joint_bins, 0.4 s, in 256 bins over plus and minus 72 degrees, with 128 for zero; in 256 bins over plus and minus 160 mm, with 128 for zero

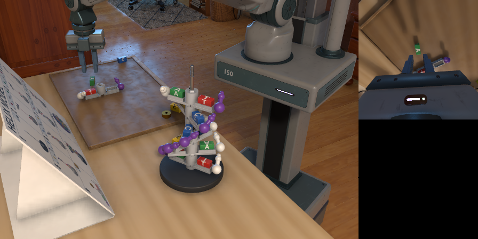R joints 7 66 -67 90 64 69 49, 455 -407 68, 0 0 -100, -69 72 0, 26. Torso joints 489. Camera 1116 575 598, -63 -57 -54, -67 75 -1

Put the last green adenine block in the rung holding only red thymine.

130 128 129 128 128 127 121 60 128
